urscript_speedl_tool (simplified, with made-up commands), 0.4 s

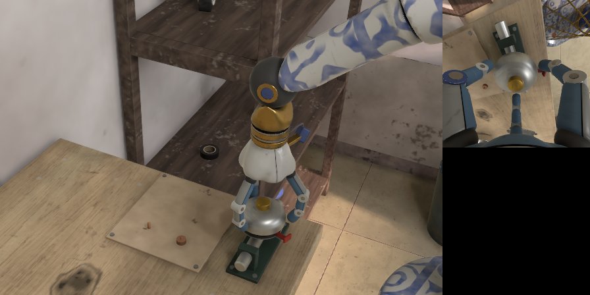R 92 687 761, 0 100 0, 27 0 -96, 85, tips 0 -51 146, 44 25 146, -43 25 146. Camera 784, 2 59 81, 100 -3 0

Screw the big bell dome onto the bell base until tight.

speedl(in_tool([0.001, 0.001, 0.011, 0.00, 0.00, -1.68]), a=5)
rq_move(102)
set_thumb([0.000, 0.000, 0.000])
set_index([0.000, 0.000, 0.000])
set_middle([0.000, 0.000, 0.000])
